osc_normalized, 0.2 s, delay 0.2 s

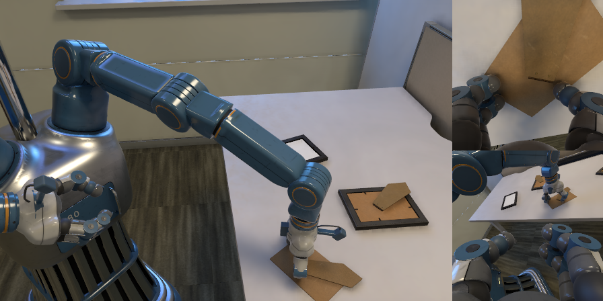R 404 -68 269, 29 87 -41, 79 -45 -41, 32, tips 0 -28 116, 15 27 117, -15 27 117. L 657 238 22, 1 0 -100, 53 -85 1, 63, tips 0 44 113, 15 -43 115, -15 -42 114. Camera 844 -246 712, -50 61 -61, 77 63 -1

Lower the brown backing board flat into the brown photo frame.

[0.000, 0.000, 0.000, 0.000, 0.000, 0.000, 0.44, 0.000, 0.000, 0.000, 0.000, 0.000, 0.000, 0.000, 0.000, 0.000, -0.043, 0.005, -0.003, 0.000, 0.000, 0.000, -0.12, 0.000, 0.000, 0.000, 0.000, 0.000, 0.000, 0.000, 0.000, 0.000]
